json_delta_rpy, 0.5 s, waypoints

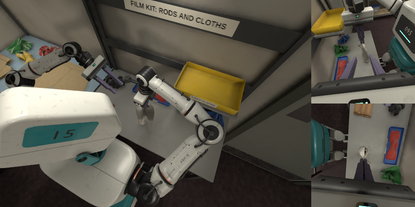R 380 -45 302, 0 10 -99, 100 -5 -1, 3. L 386 116 371, -1 -74 -68, -100 2 0, 50. Base. Camera 77 -259 973, 44 22 -87, 43 -90 -1

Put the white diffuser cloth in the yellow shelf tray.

{"right": {"position": {"x": 0.0, "y": 3.3, "z": -5.0}, "rotation": {"roll": 0.1, "pitch": -0.1, "yaw": 1.9}, "grip": 0.00}, "left": {"position": {"x": 1.2, "y": -3.6, "z": 2.4}, "rotation": {"roll": -0.4, "pitch": -0.1, "yaw": 0.0}}, "base": {"forward": -0.1, "left": 0.0, "turn_left": 0.0}}
